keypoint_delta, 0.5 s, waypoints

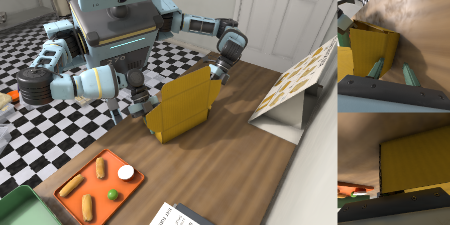R -80 616 554, 35 77 -53, 83 1 55, 6. L 137 581 716, -50 74 -45, 61 67 42, 51. Base. Camera 642, -3 69 73, 100 4 0

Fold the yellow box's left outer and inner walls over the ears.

R500503500497498497504498501 L420487486581497465574522462 B500500500
